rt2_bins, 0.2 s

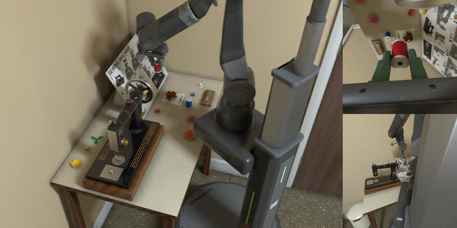R 386 137 351, 13 -29 -95, 89 45 -2, 28. Base. Camera -649 907 1231, 58 -47 -67, -63 -77 0

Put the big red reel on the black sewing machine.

0 119 171 141 132 129 137 201 128 128 128
